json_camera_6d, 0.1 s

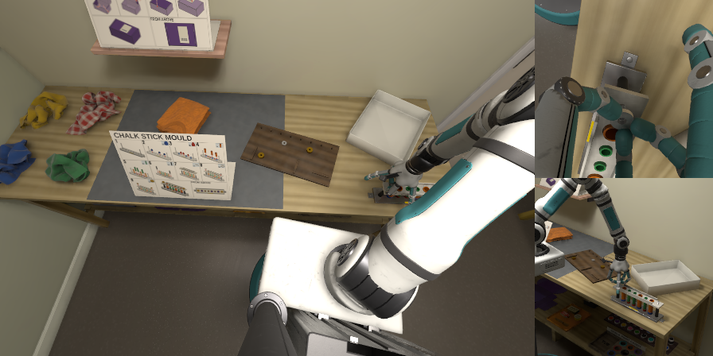R 489 31 859, 0 44 90, 63 -70 34, 18, tips 0 -17 133, 89 -29 145, 8 13 132, -10 15 133, -98 -32 142. Base. Head 12 64. Camera 895, 0 -44 -90
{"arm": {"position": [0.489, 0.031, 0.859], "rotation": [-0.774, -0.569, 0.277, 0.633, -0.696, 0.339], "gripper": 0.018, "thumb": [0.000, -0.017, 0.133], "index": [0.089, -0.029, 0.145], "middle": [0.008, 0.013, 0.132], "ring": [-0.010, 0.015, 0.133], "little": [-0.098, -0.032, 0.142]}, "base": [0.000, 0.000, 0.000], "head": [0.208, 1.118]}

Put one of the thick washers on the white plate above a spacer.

{"arm": {"position": [0.489, 0.031, 0.860], "rotation": [-0.806, -0.532, 0.259, 0.591, -0.725, 0.354], "gripper": 0.002, "thumb": [0.000, -0.012, 0.129], "index": [0.089, -0.029, 0.145], "middle": [0.007, 0.012, 0.131], "ring": [-0.008, 0.009, 0.129], "little": [-0.100, -0.033, 0.139]}, "base": [0.000, 0.000, 0.000], "head": [0.207, 1.118]}
